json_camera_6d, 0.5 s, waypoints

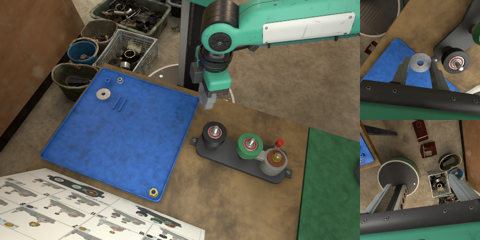R -448 -435 611, -3 52 85, -89 -40 21, 110. L 64 -58 640, -5 52 85, 23 84 -50, 40. Camera 1472, 4 -52 -85
{"right": {"position": [-0.448, -0.435, 0.611], "rotation": [-0.445, 0.756, -0.480, -0.895, -0.396, 0.206], "gripper": 0.110}, "left": {"position": [0.064, -0.058, 0.640], "rotation": [0.973, -0.170, 0.158, 0.227, 0.836, -0.500], "gripper": 0.040}}

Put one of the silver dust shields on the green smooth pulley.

{"right": {"position": [-0.447, -0.434, 0.611], "rotation": [-0.445, 0.756, -0.480, -0.895, -0.396, 0.206], "gripper": 0.110}, "left": {"position": [0.155, 0.012, 0.564], "rotation": [0.973, -0.173, 0.154, 0.228, 0.834, -0.502], "gripper": 0.030}}
